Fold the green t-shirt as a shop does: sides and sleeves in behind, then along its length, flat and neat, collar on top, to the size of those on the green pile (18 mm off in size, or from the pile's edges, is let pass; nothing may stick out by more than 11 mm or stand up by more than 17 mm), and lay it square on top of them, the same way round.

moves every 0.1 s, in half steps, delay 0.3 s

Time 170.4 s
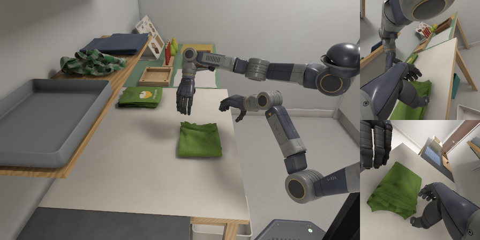C535 R512652485499600499477499403063t515508624i521585625m504586625r487586622l472589609e587609492 L558651469482594527553533422059t515490624i521416625m504416625r487415622l473413609e598654370

R544488491486522506500e570542525 L469492448494476494500t500504500i500496500m500496500r500496500l500496499
R544486489486522508500t500498500i500502500l500503499 L469494450494476492500
R544488487486520508500m500501500r500501500 L471494452494476494500t500505500i500496500m501495500r500496500l500497499
R544490487486520506500t500498500m500502500r500502500 L471496454494476494500t500503500m501497500l500498499
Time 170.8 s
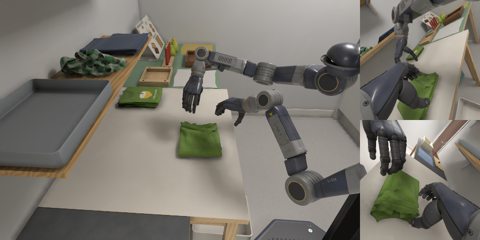C535 R519649484494599491465489407066t515506624i521587625m504588625r487588622l472589609e601618499 L553649459482596522565528430067t515494624i521412625m503412625r488412622l473411609e598654369

R544492485486522506500i500501500l500502499 L471498458494476494500t500505500i500495500m500495500r500495500l500496498
R544492485486522506500t500498500i500502500m500502500r500502500l500502499 L471498460492476494500m500497500l500497499
R544494485486520508500t500499500 L471498464492476492500t500505500i500495500m500495500r500495500l500497499
R544496483486520508500t500498500e562544481 L470498466494476494500l500498499
